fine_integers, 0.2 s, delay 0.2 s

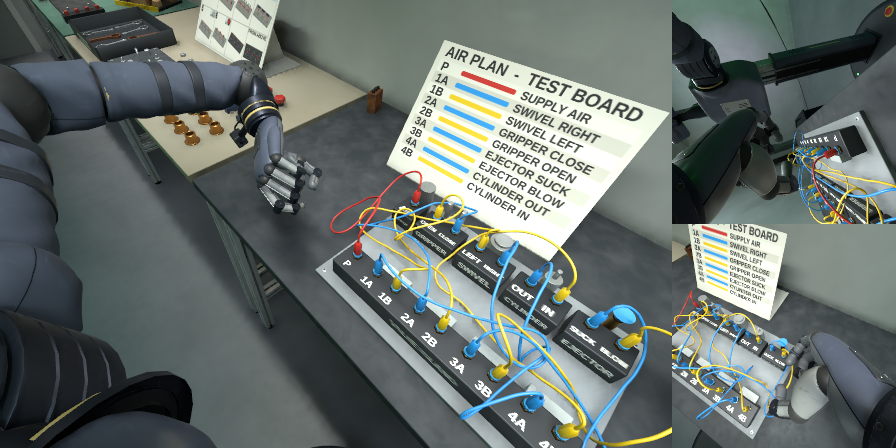R 373 -275 244, -13 53 -84, 95 -18 -26, 17, tips 17 25 106, 17 70 107, 6 44 75, -10 40 66, -22 39 60. L 446 232 158, 9 -86 -50, 100 9 2, 17, tips 17 -24 107, 17 -70 108, 6 -44 71, -10 -41 62, -22 -40 56. Base. Head 26 49. Camera 120 33 528, 59 29 -75, 44 -90 0
37287,-27451,24385,-20571,-15807,-3086,1727,1728,2467,10625,1691,6986,10743,649,4403,7453,-952,3990,6559,-2160,3948,5956,44628,23206,15828,15080,16314,-8420,1739,1667,-2431,10681,1705,-6953,10777,603,-4386,7136,-980,-4149,6246,-2176,-3985,5582,0,0,0,4518,8516

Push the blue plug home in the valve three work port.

31643,-31215,25128,-18435,-19557,-5035,1769,1721,2452,10572,1678,6988,10736,647,4404,7463,-954,3983,6557,-2148,3949,5965,46176,29463,21610,13996,19041,-6330,1791,1700,-2436,10672,1635,-6910,10786,603,-4398,7376,-980,-4133,6404,-2161,-3967,5937,4,0,-3,4513,8516
